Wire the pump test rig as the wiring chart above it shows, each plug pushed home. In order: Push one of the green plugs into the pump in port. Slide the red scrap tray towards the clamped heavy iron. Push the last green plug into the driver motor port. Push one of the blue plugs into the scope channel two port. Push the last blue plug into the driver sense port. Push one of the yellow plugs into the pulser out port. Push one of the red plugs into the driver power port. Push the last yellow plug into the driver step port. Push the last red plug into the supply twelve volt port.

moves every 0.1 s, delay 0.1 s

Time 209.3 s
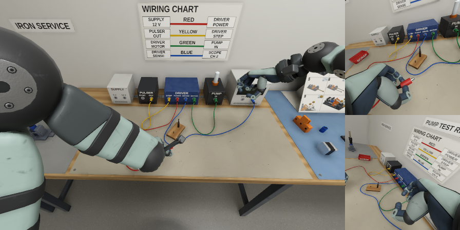C546 R559578350460590481457500590011t514522590i514557592m506536562r491533555e599528264 L494623325549585519560483422003t514473590i515452592m506462553r492464547e460518277 E500545

L475495512497483498500
L474496513497482497500
L473496513498482497500
L472497513498482497500
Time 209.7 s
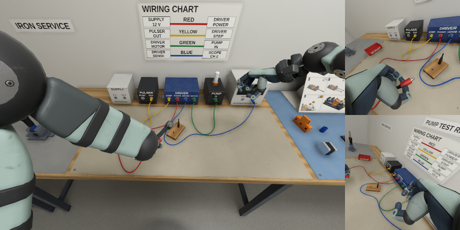C546 R559578350460590481457500590011t514522590i514557592m506536562r491533555e599528264 L483621331546584527577478440003t514473590i515452592m506462553r492464547e456518277 E500545

L471497514498482496500
L469497516498482496500
L467497517498483497500
L463498519499484497500
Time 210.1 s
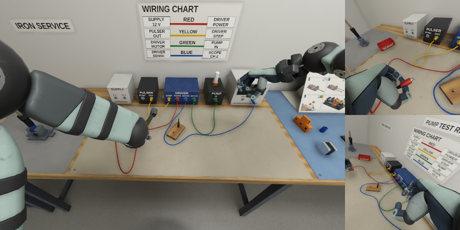C546 R559578350460590481457500590011t514522590i514557592m506536562r491533555e599528264 L471620338542583536588472463003t514473590i515452592m506462553r492464547e450518279 E500545

L460498520499485497500
L464499518500491498500
L471499514
L483499507
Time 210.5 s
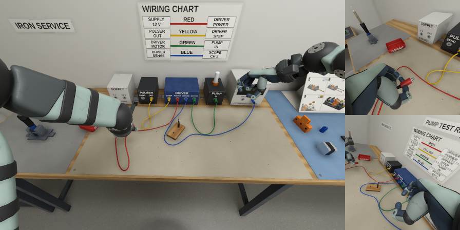C546 R559578350460590481457500590011t514522590i514557592m506536562r491533555e599528264 L456620346539582541592469475003t514473590i515452592m506462553r492464547e441520281 E500545

R500499498 L494499502
hold
hold
hold
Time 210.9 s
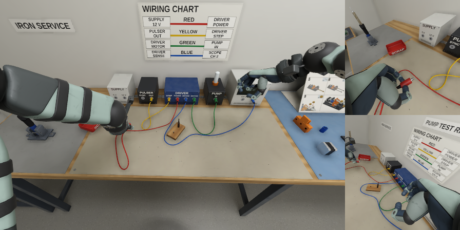C546 R559578350460590481457499590011t514522590i514557592m506536562r491533555e599528264 L455620347539582541592469475003t514473590i515452592m506462553r492464547e440520281 E500545

hold
B503502500
B512506499
B524512499
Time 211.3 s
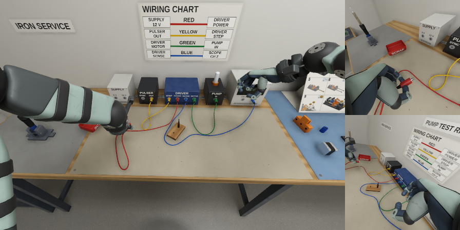C546 R559577350460590482457499590011t514522590i514557592m506536562r491533555e599528266 L455620348539582542592469475003t514473590i515452592m506462553r492464547e440521283 E500545

B535518498
B543522498
B547524498
B547524498
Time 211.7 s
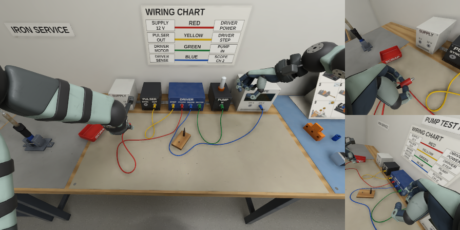C546 R559578350460590481457500590011t514522590i514557592m506536562r491533555e599528264 L455621347539582541592469475003t514473590i515452592m506462553r492464547e441521281 E500545

L501497497500500500500 B542522498
B534517498
L500498496 B522511499
B510505499
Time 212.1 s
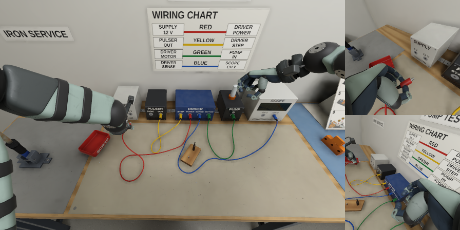C546 R560578349460590481457500590011t514522590i514557592m506536562r491533555e600528262 L455620346539582541592469475003t514473590i515452592m506462553r492464547e441520280 E500545

hold
hold
hold
hold
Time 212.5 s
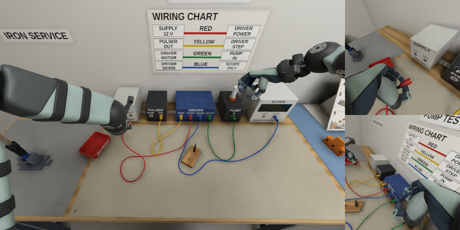C546 R559577350460590482457499590011t514522590i514557592m506536562r491533555e599528265 L455620347539582541592469475003t514473590i515452592m506462553r492464547e440520282 E500545

hold
hold
hold
hold
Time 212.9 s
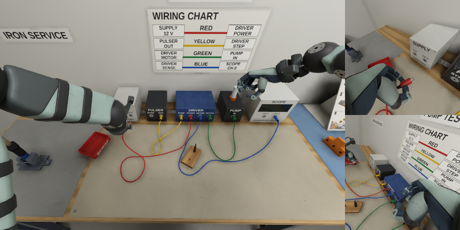C546 R559578350460590481457500590011t514522590i514557592m506536562r491533555e600528264 L455620347539583541592469475003t514473590i515452592m506462553r492464547e440520281 E500545

hold
hold
L494504507500500499500
L488509515500500498500
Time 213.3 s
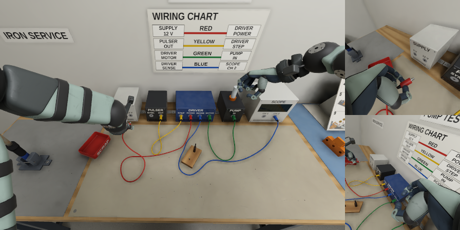C546 R559578350460590481457499590011t514522590i514557592m506536562r491533555e599528264 L454621348539582541592469475003t514473590i515452592m506462553r492464547e440521282 E500545

L484518521499500497500
L483525523499500496500
L486525522499500496500
L492520519500500497500
